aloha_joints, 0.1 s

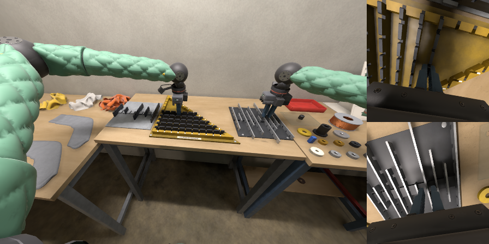R joints 99 64 -94 112 94 -92 48, 711 -368 41, 0 -1 -100, -1 -100 1, 16. L joints 109 38 -107 113 -79 80 -18, 699 93 33, 0 1 -100, 100 0 0, 6. Torso joints 490. Base. Head 6 39. Camera 148 7 415, 77 9 -63, 11 -99 0
[1.907, 0.663, -1.875, 1.968, -1.373, 1.391, -0.319, 0.05, 1.733, 1.112, -1.649, 1.953, 1.649, -1.605, 0.844, 0.14, 0.490, 0.000, 0.000, 0.000, 0.108, 0.673]

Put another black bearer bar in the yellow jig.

[1.899, 0.664, -1.877, 1.969, -1.379, 1.384, -0.317, 0.00, 1.733, 1.112, -1.649, 1.953, 1.649, -1.605, 0.844, 0.14, 0.490, 0.000, 0.000, 0.001, 0.107, 0.673]
